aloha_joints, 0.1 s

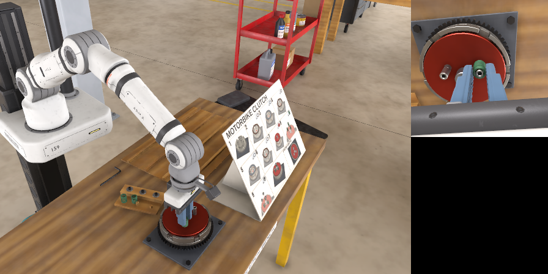R joints -3 55 63 0 62 -8, 750 37 99, -1 0 -100, 20 -98 0, 17. Torso joints 491. Base. Camera 1215 -395 803, -56 60 -57, 72 69 3
[-0.052, 0.954, 1.104, 0.004, 1.090, -0.146, 0.16, 0.491, 0.000, 0.000, 0.000]

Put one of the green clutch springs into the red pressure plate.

[-0.053, 0.953, 1.108, 0.004, 1.088, -0.146, 0.25, 0.491, 0.000, 0.000, 0.000]
